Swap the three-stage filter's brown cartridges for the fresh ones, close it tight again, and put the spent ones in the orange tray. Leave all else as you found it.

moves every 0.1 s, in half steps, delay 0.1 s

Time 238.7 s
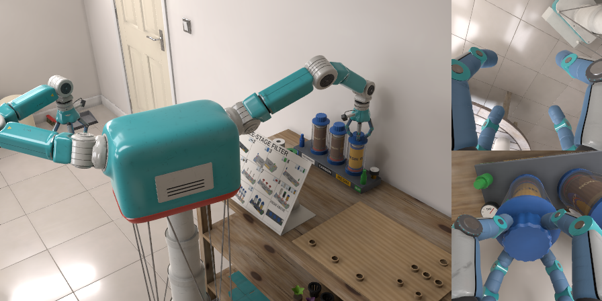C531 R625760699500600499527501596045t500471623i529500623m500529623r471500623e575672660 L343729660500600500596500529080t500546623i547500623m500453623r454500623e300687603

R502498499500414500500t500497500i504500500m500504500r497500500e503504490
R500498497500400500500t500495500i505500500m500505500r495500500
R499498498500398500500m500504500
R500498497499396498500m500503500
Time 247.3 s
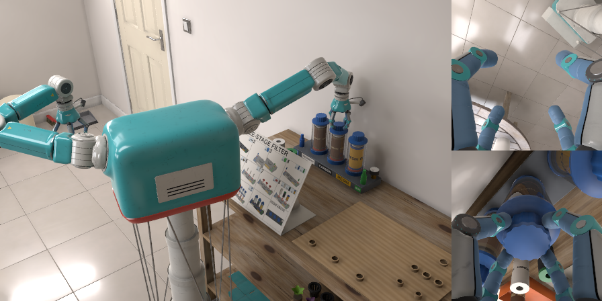C531 R609760722500600500411500454049t500469623i531500623m500531623r469500623e575675666 L343729660500600500596500529080t500546623i547500623m500453623r454500623e300687603

R502500499500604500500r496500500
R502498499501606502500e502504496
R499498498501608502500t500499500i502500500
R499498498501608502500m500501500
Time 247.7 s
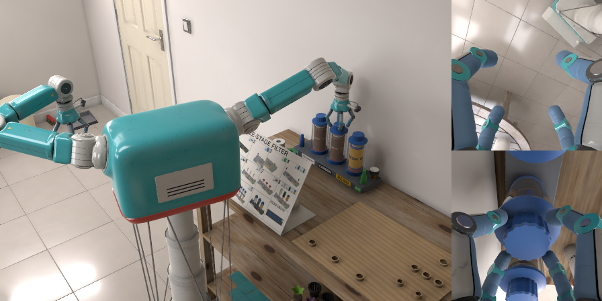C531 R609760722500600500405500531057t500465623i535500623m500535623r465500623e575676665 L343729660500600500596500529080t500546623i547500623m500453623r454500623e300687603

R500498497500608500500
R500496500500606500500
R500498500501608502500
R500498500501600502500t500504500i496500500m500496500r504500500
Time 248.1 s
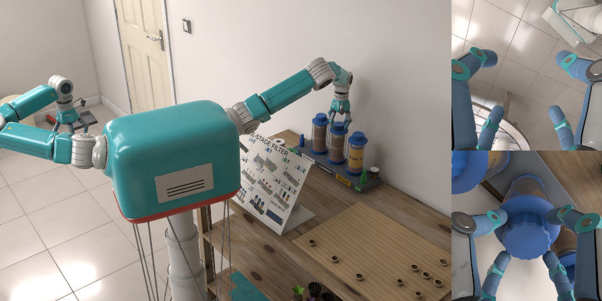C531 R609760722500600500457500590057t500465623i535500623m500536623r465500623e574676666 L343729660500600500596500529080t500546623i547500623m500453623r454500623e300687603

R502498499500564500500t500505500i495500500m500495500
Ri495500500m500495500r504500500
Rt500505500i495500500m500495500r504500500
R499498498500492500500t500504500i495500500m500495500r504500500
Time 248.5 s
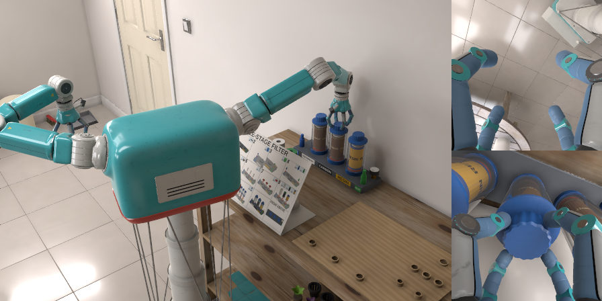C531 R609760722501600500484500599047t500470623i530500623m500530623r469500623e574675666 L343729660500600500596500529080t500546623i547500623m500453623r454500623e300687603

R499498498500470500500r504500500
R502498499500448500500t500511496i484500494m500484494r515500495
R502498499500428500500t500521490i470500485m500469484r529500486
R500498500500412500500t500524488i467500481m500466480r533500482
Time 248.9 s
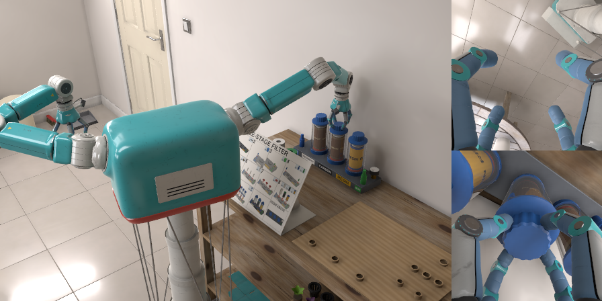C531 R609760722500600500450500587041t500473623i527500623m500528623r472500622e574676666 L343729660500600500596500529080t500546623i547500623m500453623r454500623e300687603

R500496500500404500500t500521490i471500484m500470484r529500485
R500496500500404500500t500519491i473500486m500472486r527500487
R500496500499404498500t500518492i474500487m500473487r526500488
R500496500499404498500r525500488
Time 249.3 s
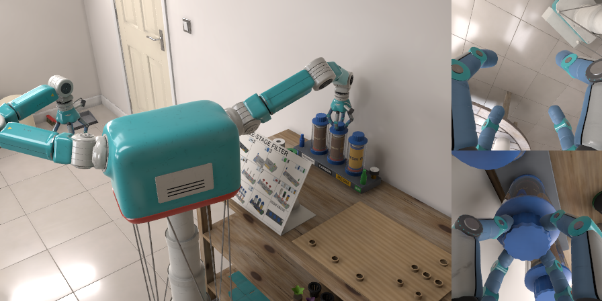C531 R609760722500600500405500532041t500473622i527500622m500527622r473500622e574676666 L343729660500600500596500529080t500546623i547500623m500453623r454500623e300687603

R500496500500404500500i475500488m500474488
R500496500500404500500t500517492r524500489
R499496498500402500500
R499496498499410498500t500513495i481500492m500480492r519500493
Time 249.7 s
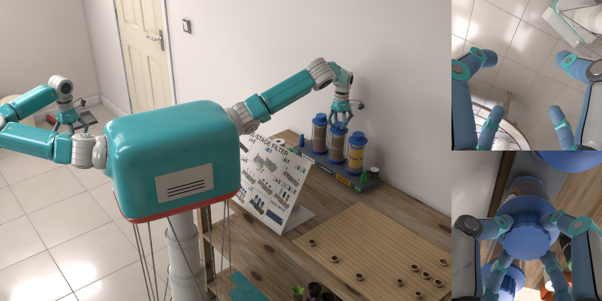C531 R609760722500600500408500461041t500473622i527500622m500527623r472500622e575676666 L343729660500600500596500529080t500546623i547500623m500453623r454500623e300687603

R500496500499444498500t500505499i493500498m500493498r507500498
R499496498500480500500t500499500i501500500m500501500r499500500
R499498498500498500500t500498500i502500500m500502500r498500500
R500498500500512500500t500497500i503500500m500503500r497500500
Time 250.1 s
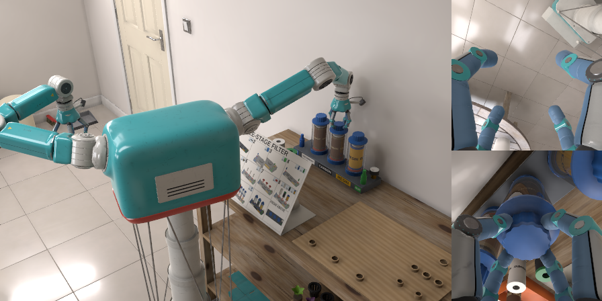C531 R609759722500600500420500440045t500471623i529500623m500529623r470500623e575676666 L343729660500600500596500529080t500546623i547500623m500453623r454500623e300687603

R502498499500550500500t500497500i503500500m500504500r496500500
R500498497500588500500t500495500i505500500m500505500r495500500
R500498497500604500500e504502495
R500498500503606500500m500503500
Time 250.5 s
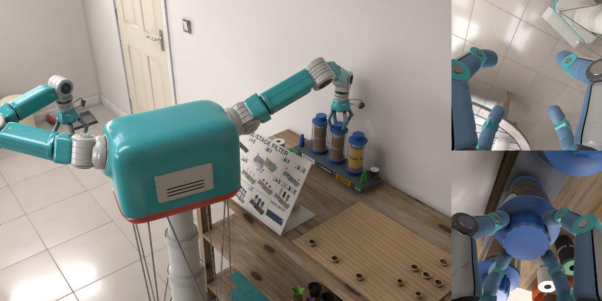C531 R609759722500600499400500491055t500466623i534500623m500534623r466500623e575676665 L343729660500600500596500529080t500546623i547500623m500453623r454500623e300687603

R498498501503606500500i502500500
R502498496500608500500t500499500
R502496499500608503500
R500496500501606502500r499500500
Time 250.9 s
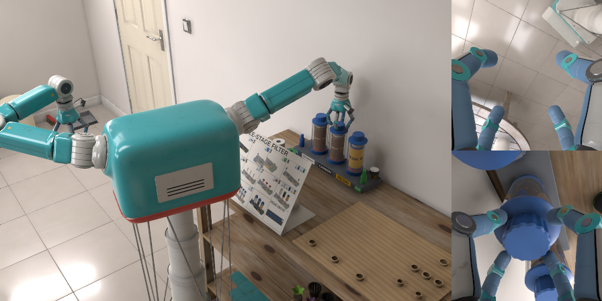C531 R609759722500600500424500566058t500464623i535500623m500535623r465500623e575676665 L343729660500600500596500529080t500546623i547500623m500453623r454500623e300687603

R500498500500608500500
R500498500500602500500t500504500i496500500m500496500r503500500
R499498498501562502500i495500500m500495500r504500500
R500498500501522502500t500505500i495500500
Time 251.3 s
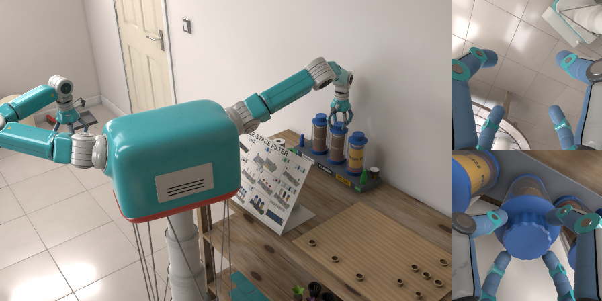C531 R609759722500600500482500598052t500467623i533500623m500533623r467500623e575675666 L343729660500600500596500529080t500546623i547500623m500453623r454500623e300687603

R502498499500502500500t500504500i495500500m500495500r504500500
R502498499500492500500t500504500i495500500m500495500r504500500
R500498497500470500500t500504500
R500498497499448498500t500501500i499500500m500499500r501500500
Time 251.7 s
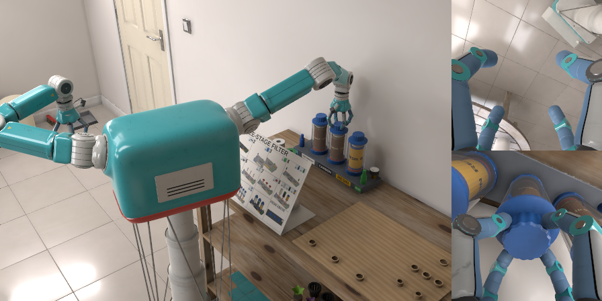C531 R609759722500600500474500596045t500471623i529500623m500529623r470500623e575675666 L343729660500600500596500529080t500546623i547500623m500453623r454500623e300687603

R502498499499428498500t500513495i481500492m500481492r518500493
R500498500500412500500t500523488i466500481m500466481r533500483
R500496500500406500500t500526486i464500478m500463478r535500480
R502496499500404500500t500523488i466500481m500466481r532500482
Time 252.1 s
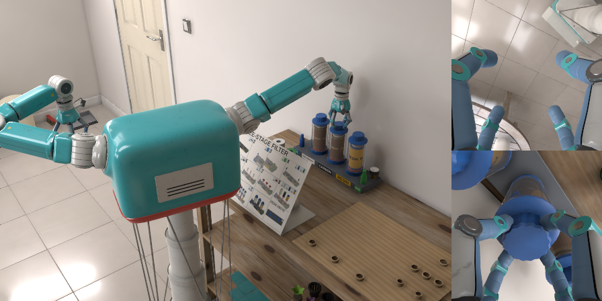C531 R609760722500600500423500563041t500473622i527500622m500527622r473500622e575675666 L343729660500600500596500529080t500546623i547500623m500453623r454500623e300687603

R500496500500404500500t500522489i468500482m500468482r531500484
R500496500499404498500t500521490i469500483m500468483r530500485
R500496500499404498500m500469483
R499496498500404500500
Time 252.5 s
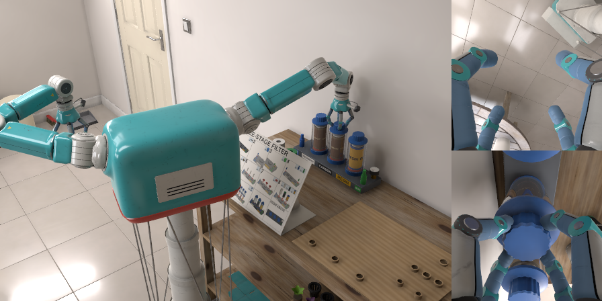C531 R609760722500600499400500497041t500473622i527500622m500527622r473500622e575676666 L343729660500600500596500529080t500546623i547500623m500453623r454500623e300687603

R499496498500404500500
R499496498502412499500t500516493i476500489m500476489r523500490
R499496498500444500500t500506498i491500497m500491497r508500497
R500496500500480500500t500499500i501500500m500501500r499500500
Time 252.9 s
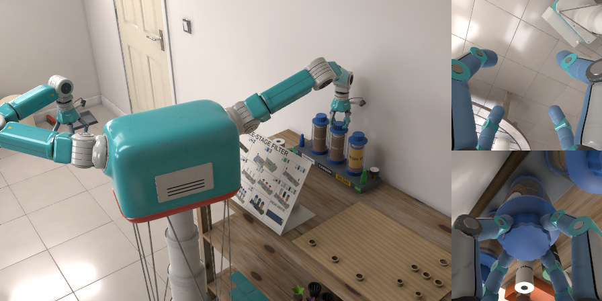C531 R609759722500600500419500441042t500472622i527500623m500527622r472500622e575676666 L343729660500600500596500529080t500546623i547500623m500453623r454500623e300687603

R500496500500498500500t500498500i502500500m500502500r498500500
R499496498500504500500t500497500i503500500m500503500r497500500
Rt500497500i503500500m500503500r497500500
R502498499t500495500i505500500m500505500r495500500
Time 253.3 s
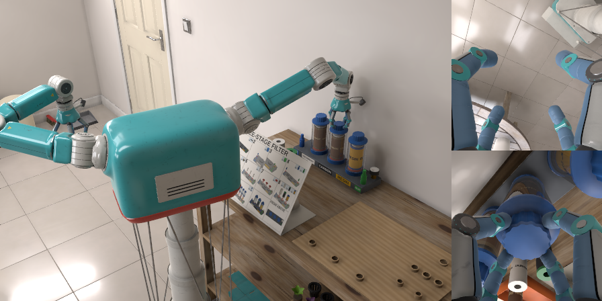C531 R609759722500600500419500441049t500469623i531500623m500531623r469500622e575675666 L343729660500600500596500529080t500546623i547500623m500453623r454500623e300687603

hold
Rm500503500r497500500
Ri502500500r498500500
Rr499500501
hold
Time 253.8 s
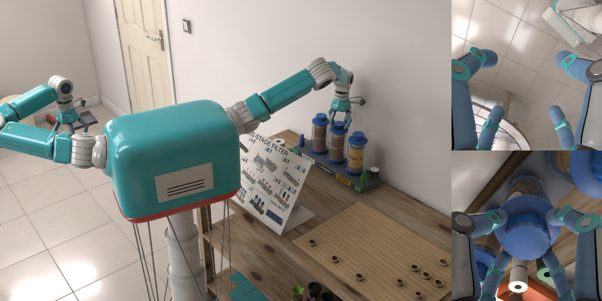C531 R609759722500600500419500441057t500465623i535500623m500535623r464500623e575676666 L343729660500600500596500529080t500546623i547500623m500453623r454500623e300687603

R502500499
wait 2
R499498498
hold
R500498500502524499500
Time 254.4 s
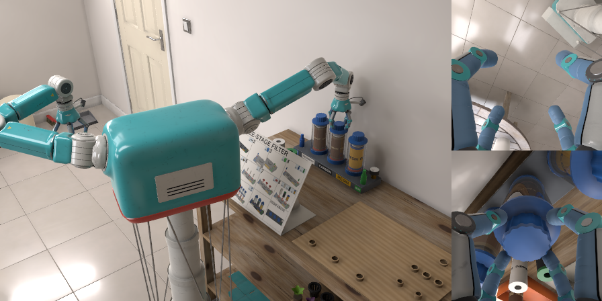C531 R609760722500600500419500441057t500465623i536500623m500535623r464500623e575676666 L343729660500600500596500529080t500546623i547500623m500453623r454500623e300687603

R502498499500568500500
R502496499500596500500
R500498500500606500500e502504496
R499498498501608502500
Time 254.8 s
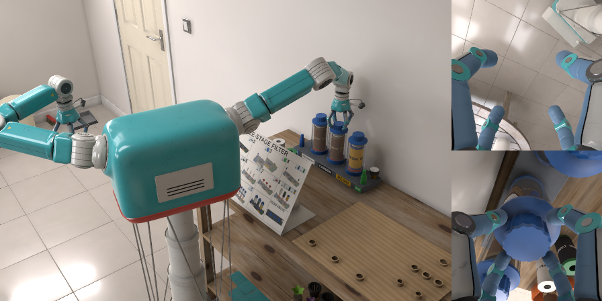C531 R610759722501600500400501490057t500465623i536500623m500535623r464500623e575676665 L343729660500600500596500529080t500546623i547500623m500453623r454500623e300687603

R497498500501606502500
R502498499500606500500
R502498499500608500500
R502498499501608502500
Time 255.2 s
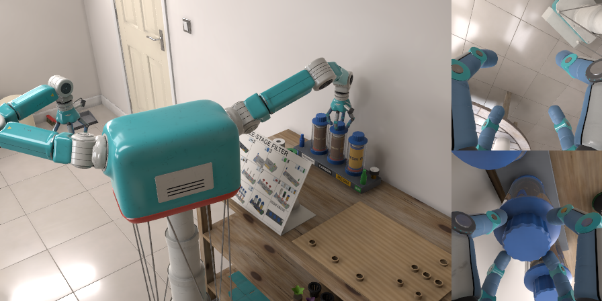C531 R609760722501600500424500565057t500465623i536500623m500535623r464500623e575676666 L343729660500600500596500529080t500546623i547500623m500453623r454500623e300687603

R500496500501608502500
R500496500500584500500t500504500i495500500m500496500r505500500
R500498500500540500500
Rm500496500r505500500
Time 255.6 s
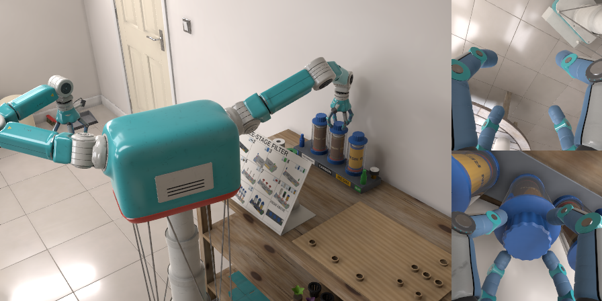C531 R609759722501600500481500598053t500467623i534500623m500533623r467500623e575676666 L343729660500600500596500529080t500546623i547500623m500453623r454500623e300687603

R500498497500498500500t500504501i496500501m500496501r505500500
R500498497500482500500i496500501m500496501r504500500
R502498499500460500500t500504500i496500500m500496500r503500500
R500498500500438500500t500507497i488500496m500489496r512500496
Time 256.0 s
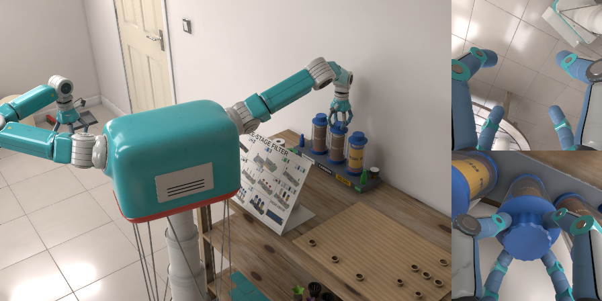C531 R609759722500600500473500596045t500471623i530500624m500530624r471500623e575676666 L343729660500600500596500529080t500546623i547500623m500453623r454500623e300687603

R499498498500418500500t500516493i476500489m500477489r524500489
R502496499500408500500t500519491i472500485m500472486r529500485
R502496499500406500500t500517492i474500487m500474488r527500487
R499494498499404498500t500517492i473500486m500474487r527500486
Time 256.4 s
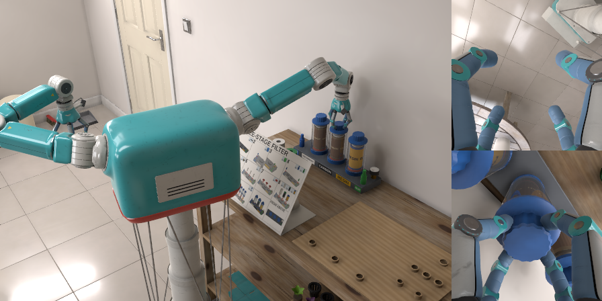C531 R609760722500600500423500563041t500473622i528500623m500528622r473500622e575676666 L343729660500600500596500529080t500546623i547500623m500453623r454500623e300687603

R499494498499404498500t500518492i472500486m500472487r529500486
R500494497500404500500t500519491i471500485m500471485r530500484
R500494497500404500500
R500494497502406499500
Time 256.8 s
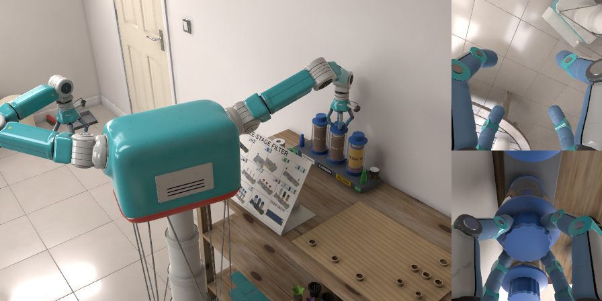C531 R609760722500600500400500496041t500473622i527500623m500527622r473500622e575676666 L343729660500600500596500529080t500546623i547500623m500453623r454500623e300687603

R500494497502406499500
R500496497499426498500t500510496i484500494m500484494r516500494
R500496497499462498500t500500501i499500500m500499500r501500500
Rt500499500i501500500m500501500r499500500
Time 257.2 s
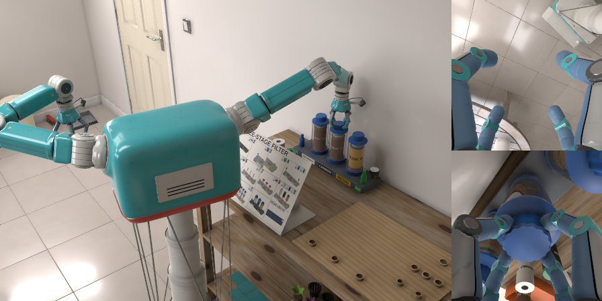C531 R609759722500600500419500441042t500472622i528500623m500528622r473500623e575676666 L343729660500600500596500529080t500546623i547500623m500453623r454500623e300687603

R502496499500502500500t500498500i502500500m500502500r498500500
R502498499500530500500t500497500i503500500m500503500r497500500
R502498499500570500500t500495500i506500500m500505500r495500500
R499498498501596502500m500505500r494500500
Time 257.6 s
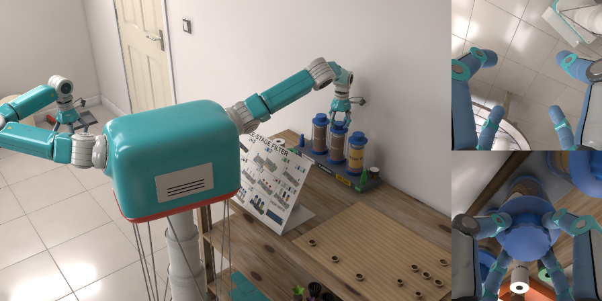C531 R609759722500600500411500454048t500469623i531500623m500531623r469500623e575675666 L343729660500600500596500529080t500546623i547500623m500453623r454500623e300687603

R499498498501604502500t500497500r496500500e502504496
R500498500500606500500t500498500
R500498500500606500500
R502498499501606502500
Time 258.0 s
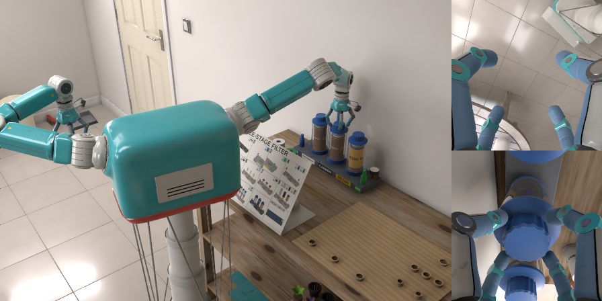C531 R609759722500600500404500530057t500465623i535500623m500535623r464500623e575676665 L343729660500600500596500529080t500546623i547500623m500453623r454500623e300687603

R500496500501608502500
R500498500500608500500
R500498500500606500500
R499498498501582502500t500504500i495500500m500496500r505500500
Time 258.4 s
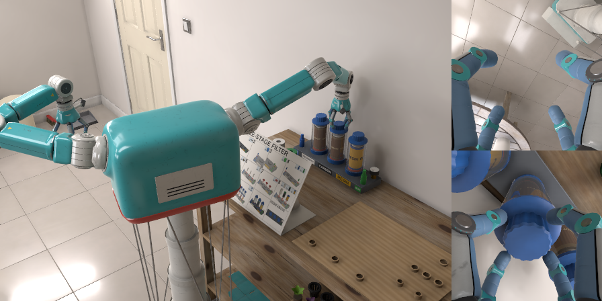C531 R609759722500600500456500590057t500465623i535500623m500535623r464500623e574676666 L343729660500600500596500529080t500546623i547500623m500453623r454500623e300687603

R499498498501540502500
Rt500504500i495500500m500496500r505500500
R502498499500496500500t500504500i495500500m500496500r505500500
R502498499500482500500t500504500i496500500m500496500r505500500
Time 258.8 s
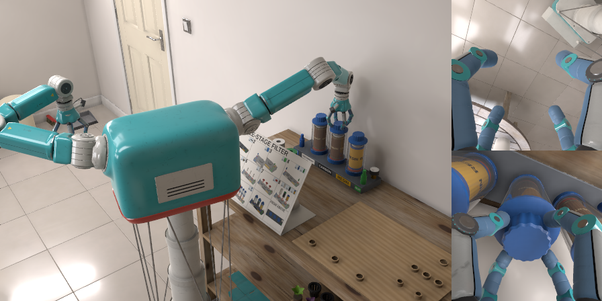C531 R609759722500600500482500598049t500469623i531500623m500532623r469500623e574675666 L343729660500600500596500529080t500546623i547500623m500453623r454500623e300687603

R500498500500460500500t500504500m500496500
R500498500499438498500t500508498i487500496m500488497r512500496
R500498500499420498500t500519492i471500486m500473487r528500486
R500498500500410500500t500526486i462500477m500464478r537500477
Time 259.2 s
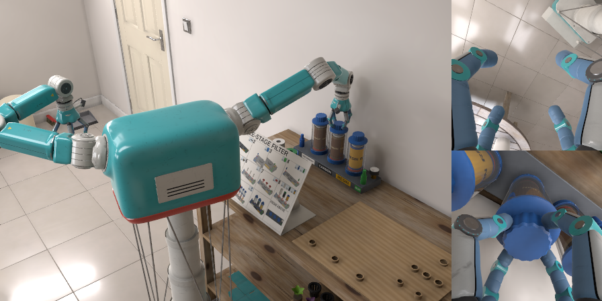C531 R609759722500600500448500586043t500472623i528500623m500528623r472500623e574676666 L343729660500600500596500529080t500546623i547500623m500453623r454500623e300687603

R502496499500406500500t500522489i467500482m500469483r532500482
R500496497500404500500t500519491i470500484m500472486r529500485
R500496497500404500500i471500486m500473487r528500486
R500496497502406499500t500518492i472500486m500474488r527500487
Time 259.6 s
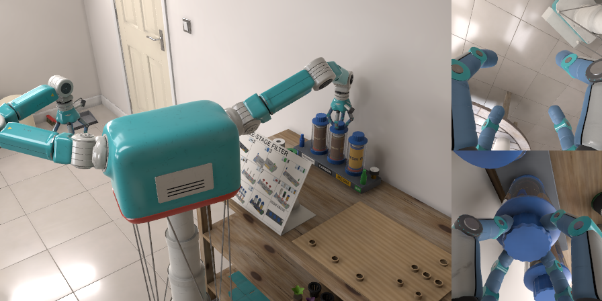C531 R609759722500600500405500531041t500473622i527500623m500527622r473500622e574676666 L343729660500600500596500529080t500546623i547500623m500453623r454500623e300687603

R500496497500406497500t500517492i473500486
R500496497499404498500m500475488
R502496499500404500500
R502496499500426500500t500509497i486500495m500487495r514500495
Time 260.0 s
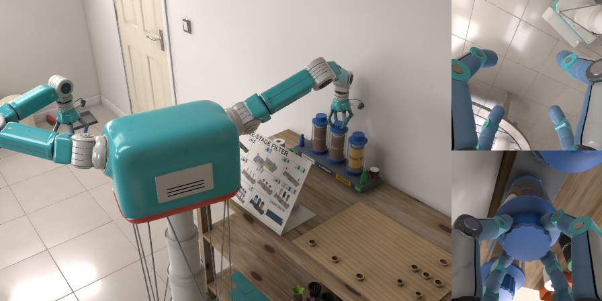C531 R609759722500600500408500461041t500473622i527500623m500527622r473500622e575676666 L343729660500600500596500529080t500546623i547500623m500453623r454500623e300687603

R500496497500464500500t500500501i499500500m500499500r501500500
Rt500499500i501500500m500501500r499500500
R500498497500504500500t500498500i502500500m500502500r498500500
R502498499500530500500t500497500i503500500m500503500r497500500
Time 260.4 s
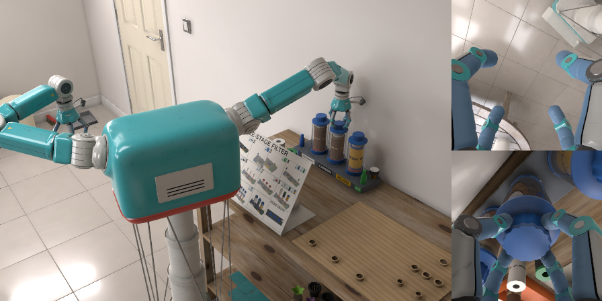C531 R609759722500600500420500440045t500471623i529500623m500529623r471500623e575676666 L343729660500600500596500529080t500546623i547500623m500453623r454500623e300687603

R500498500500568500500t500495500i506500500m500505500r495500500
R500498500500596500500t500495500m500505500r494500500e502502496
R500498500500604500500r496500500
R498498501501606502500
